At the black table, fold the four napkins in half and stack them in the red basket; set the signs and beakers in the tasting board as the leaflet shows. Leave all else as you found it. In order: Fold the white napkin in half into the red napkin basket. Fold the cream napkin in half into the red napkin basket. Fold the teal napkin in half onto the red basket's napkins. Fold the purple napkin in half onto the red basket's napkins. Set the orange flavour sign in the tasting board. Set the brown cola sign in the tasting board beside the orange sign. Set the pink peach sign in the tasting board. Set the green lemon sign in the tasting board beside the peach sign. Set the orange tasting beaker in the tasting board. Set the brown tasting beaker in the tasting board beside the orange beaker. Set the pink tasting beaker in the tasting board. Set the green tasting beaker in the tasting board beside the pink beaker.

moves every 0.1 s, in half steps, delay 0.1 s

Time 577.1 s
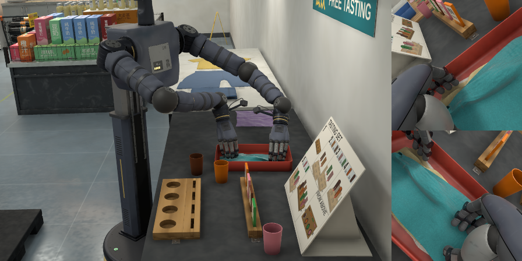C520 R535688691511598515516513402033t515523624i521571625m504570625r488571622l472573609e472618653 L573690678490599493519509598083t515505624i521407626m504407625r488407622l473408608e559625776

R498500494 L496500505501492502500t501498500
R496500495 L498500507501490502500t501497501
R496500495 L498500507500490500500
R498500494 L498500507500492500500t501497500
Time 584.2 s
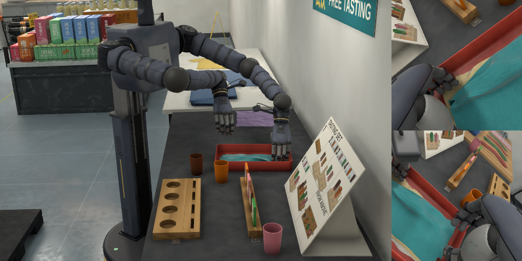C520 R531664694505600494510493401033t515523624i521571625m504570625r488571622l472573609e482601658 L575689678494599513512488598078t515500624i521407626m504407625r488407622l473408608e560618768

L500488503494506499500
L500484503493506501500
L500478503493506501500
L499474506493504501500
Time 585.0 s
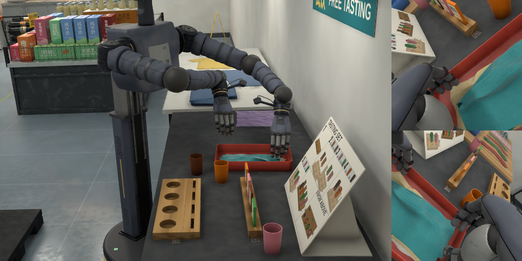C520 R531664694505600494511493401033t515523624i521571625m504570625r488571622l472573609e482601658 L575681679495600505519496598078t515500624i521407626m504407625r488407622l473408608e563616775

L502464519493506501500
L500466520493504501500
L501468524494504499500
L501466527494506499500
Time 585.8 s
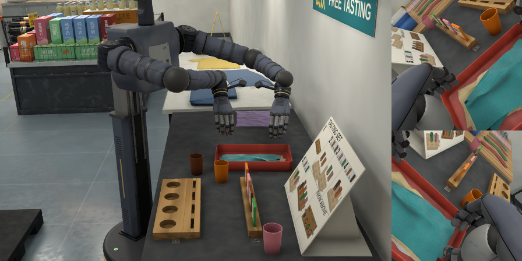C520 R531664694505600494511493401033t515523624i521571625m504570625r488571622l472573609e482601658 L576665689494600495527506596078t515500624i521407626m504407625r488407622l473408608e567612790

L500500500
L500500497500500500500
B500500501
B500500507
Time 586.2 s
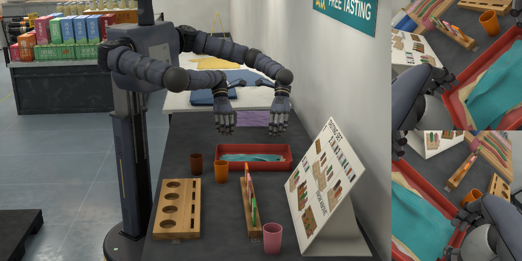C520 R531664694505600494510493401033t515523624i521571625m504570625r488571622l472573609e482601658 L576664690494600495528507596078t515500624i521407626m504407625r488407622l473408608e567612790

B500500518
L500500503 B500500533
L501500504 B500500545
R501498504 L502500506 B500500556
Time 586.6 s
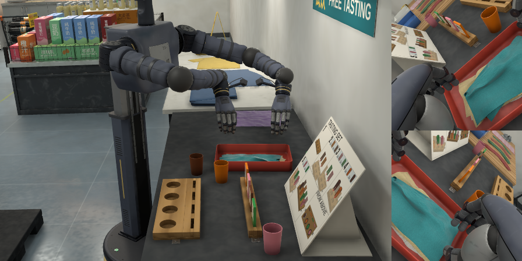C520 R534664698505600494515493401033t515523624i521571625m504570625r488571622l472573609e487601660 L579664697495600495523506597078t515500624i521407626m504407625r488407622l473408608e565612797

R501498504 B500500564
B500500571
L501498502 B500500575
B500500576
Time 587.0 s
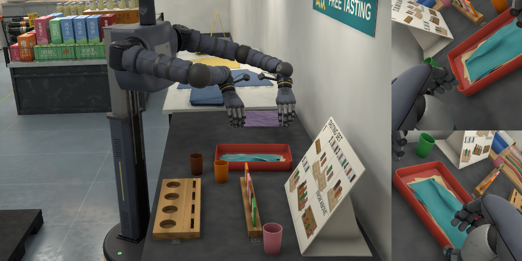C520 R544664717506600495533493406033t515523624i521571625m504570625r488571622l472573609e505601671 L589664724496600494505507600078t515500624i521407626m504407625r488407622l473408608e556612820

R500500503 B500500575
B500500572
B500500567
R499500498 B500500558
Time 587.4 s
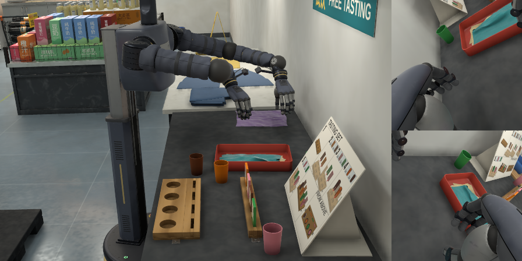C520 R551664742507600496553493416033t515523624i521571625m504570625r488571622l472573609e524601688 L594664759497600493482507598078t515500624i521407626m504407625r488407622l473408608e540612844

L498500497 B500500548
R499500496 B500500536
B500500524
L500500497 B500500510
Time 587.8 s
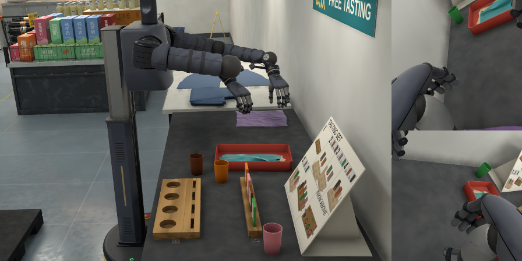C520 R552664758507600497565493424033t515523624i521571625m504570625r488571622l472573609e534601702 L592664780498600492469507595078t515500624i521407626m504407625r488407622l473408608e526612859

R500500497 L501500494
hold
R500500497
hold
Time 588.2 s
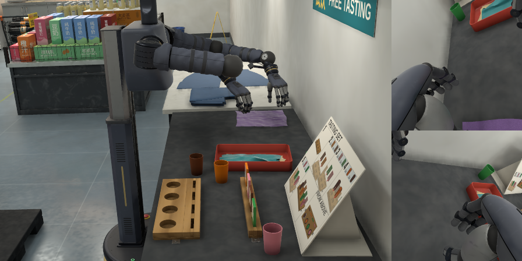C520 R552664761507600498567493426033t515523624i521571625m504570625r488571622l472573609e535601703 L592664784499600492466507594078t515500624i521407626m504407625r488407622l473408608e525612860

hold
R501500504500498500500t500496500i500503500m500504500r500504500l500503500 L498500507500498500500t500498500i500501500m500501500r500501500l499498499
R503500508500494500500t500488500i500512500m500512500r500512500l500511500 L498500514500494500500t500494501
R505500514500490500500t500480500i500519500m500519500r500517500l501516500 L498500530500488500500t500499500
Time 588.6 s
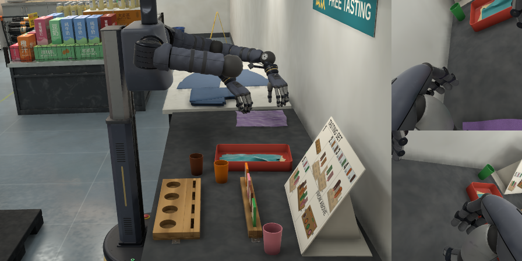C520 R552664761507600498567493426034t515522624i521571625m504571625r487572622l472574609e535601703 L592664785499600492466507594078t515499624i521407626m504407625r488407622l473408608e525612860

R507498522500484500500t500483500i500517500m500517500r500515500l501514499 L496500544500484500500
R510500530501480502500m500510500r500510500 L493500556501480502500
R514502532501478502500l500504499 L492502562503478500500
R516502531501478502500 L491502563503476500500
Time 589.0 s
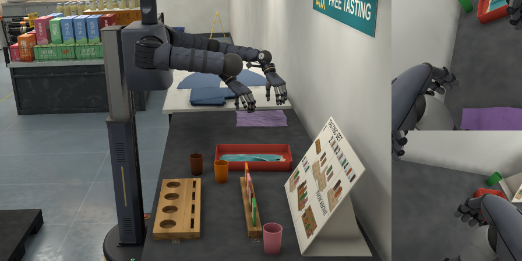C520 R554664765507600499575494434073t515503624i521591626m504591625r487590622l473591609e535600705 L591664793499600493455506589076t515498624i521408626m504408625r488407622l473409609e520611867

R516502531501478502500e499504508 L489504561501474502500
R517504532501476502500e496518505 L489504561501474502500
R518506534501476502500e495526504 L491504560503474500500
R520506533501478502500e494528502 L490506559501472502500
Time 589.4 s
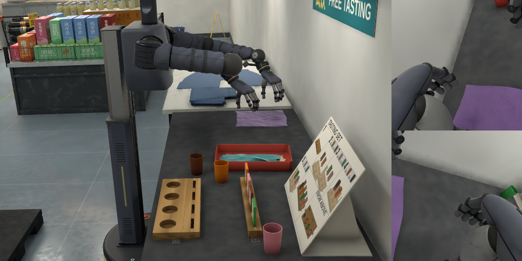C520 R558665772506600500585495448076t515502624i521592626m504592625r487592622l473592608e535601707 L589665807500600494439505579076t515498624i521408626m504408625r488407622l473409609e512609876

R522506531500478500500e494528505 L488508557501472502500
R522508528500478500500e494526505 L488508557501472502500
R522510528501478502500e492528503 L487508555503472500500
R525508529501478502500e492526503 L488508550502472499500
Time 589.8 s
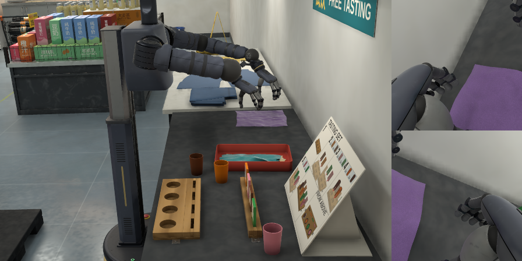C520 R563666779504600501593496463076t515502624i521592626m504592625r487592622l473592608e533606708 L587666820500600495424503565076t515498624i521408626m504408625r488407622l473410609e505606882

R525510529501478502500e491530505 L487512548501472502500
R524512527500478500500e489530506 L488514547501470502500
R525514526500478500500e489530509 L487514543501472502500
R524516524501480502500e489528509 L487516538501472502500
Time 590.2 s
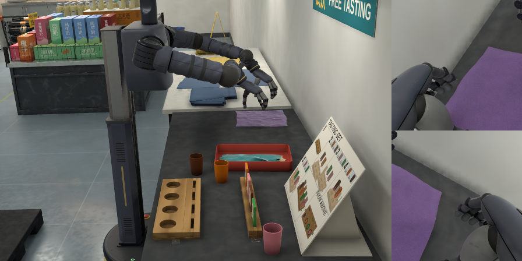C520 R568669785503600502598498478076t515502624i521592626m504592625r487592622l473592608e531612710 L585669830501600496412503547076t515498624i521408626m504408625r488407622l473410609e498604887

R526522523501482502500 L488520537501472502500
R526528520500482500500 L488528534503472500500
R526538518500484500500 L489538529503472500500
R519548515500488500500 L490548520501476502500
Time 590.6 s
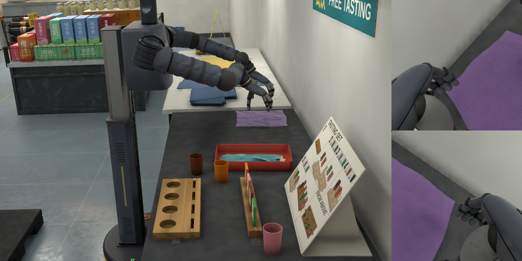C520 R574673790501600502600499493076t515502624i521592626m504592625r487592622l473592608e530616712 L582673839501600497404501528076t515498624i521408626m504408625r488407622l473410609e494604889

R514554512500494500500e483530518 L495554514501482502500
R506554505e478542514 L498554507500490500500
R501548502 L498550501500494500500
R500536500502502499500 L498536497
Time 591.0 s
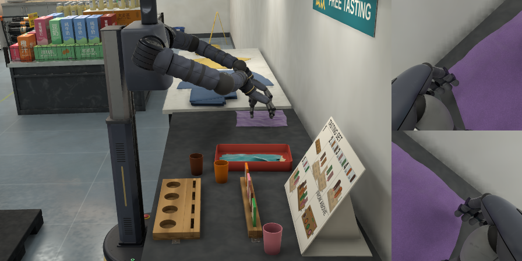C520 R577683793500600501600500499076t515502624i521592626m504592625r487592622l473592608e526622716 L581683842500600498401500515076t515498624i521408626m504408625r488407622l473410609e493608888

R500522500 L500522497
R500510500500502500500 L500510500
hold
R500500500
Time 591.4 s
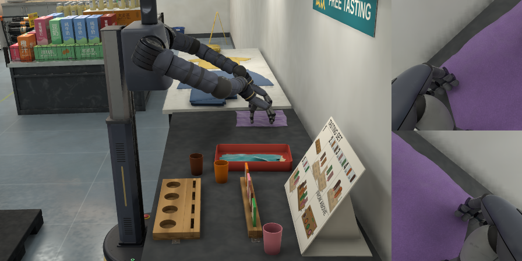C520 R577690793501600502600499497076t515502624i521592626m504592625r487592622l473592608e525626717 L581690842500600498401500513076t515498624i521408626m504408625r488407622l473410609e494611887

hold
hold
R499506498 L499504498
R499512498 L499510498
R499516498 L500514497
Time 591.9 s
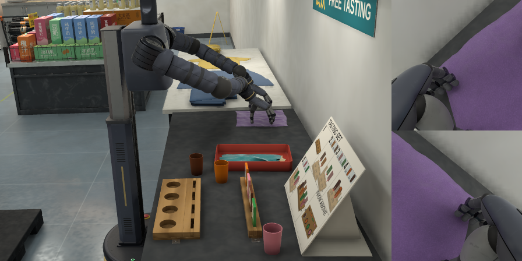C520 R577690793501600502600499497076t515502624i521592626m504592625r487592622l473592608e524626718 L581690842500600498401501513076t515498624i521408626m504408625r488407622l473410609e494611887

R500514500 L502510499
R500512500
hold
R499510498
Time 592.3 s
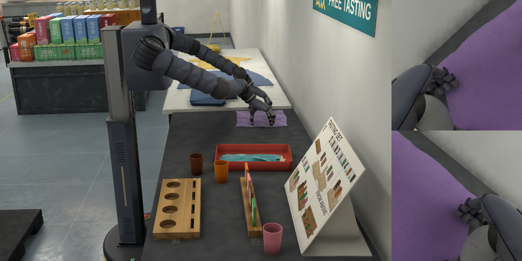C520 R577692793501600502600499497076t515501624i521592626m504591625r487592622l473592608e524627718 L581692842500600498401501513076t515498624i521408626m504408625r488407622l473410609e495612886

R499508498 L501504502
L500506500
Rm501500501
hold
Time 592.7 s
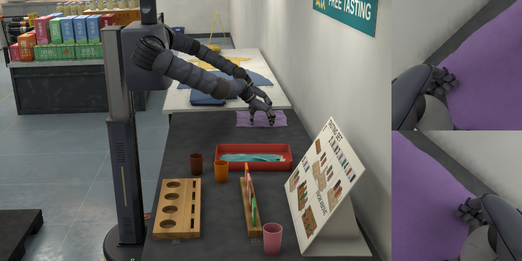C520 R577692793501600502600499497076t515502624i521592626m504592625r487592622l473592608e524627718 L581692842501600498401501513076t515498624i521408626m504408625r488407622l473410609e494613886

hold
R500508500
hold
Rm501501501 Lm500500501
Lt500500501
Rt500505500i500497500m500496501r500496500l500495501 Lt500494501i500503500m500504501r500503500l500504500
Ri500496500m500495500 Lt500495500i500504500m500505500r500504500l500505501
Rt500506500i500496500r500495500l499496500 Lt500497500r500504500l500503500
